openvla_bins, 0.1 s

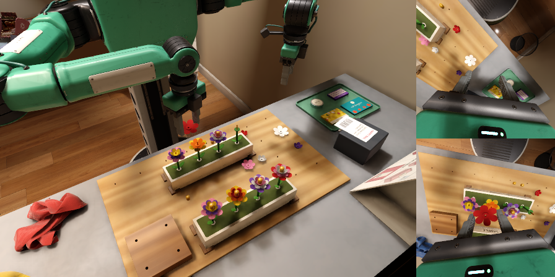R -55 -37 749, 3 71 70, 66 -55 52, 51. L 270 -215 918, 4 71 70, 44 -64 63, 65. Base. Camera 709, -5 -71 -70

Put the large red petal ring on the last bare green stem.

143 119 130 127 124 124 114 128 128 128 128 128 128 151 128 128 128
